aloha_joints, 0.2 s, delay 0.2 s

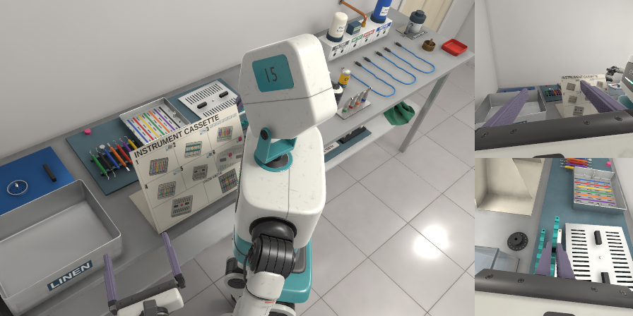R joints 105 133 -104 90 -63 85 -87, 186 -583 934, 44 43 -79, 69 -72 -1, 11. L joints 8 34 44 123 -61 91 -18, 362 263 1197, 42 -90 -7, -88 -43 22, 128. Torso joints 386. Base. Camera 180 764 2093, -2 -68 -73, -99 -9 11
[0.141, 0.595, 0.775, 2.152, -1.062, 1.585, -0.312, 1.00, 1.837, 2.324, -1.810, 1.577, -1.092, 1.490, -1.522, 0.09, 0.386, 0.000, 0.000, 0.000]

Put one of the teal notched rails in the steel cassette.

[0.140, 0.594, 0.775, 2.152, -1.062, 1.586, -0.313, 1.00, 1.874, 2.132, -1.867, 1.605, -1.088, 1.364, -1.344, 0.00, 0.386, 0.000, 0.000, 0.000]
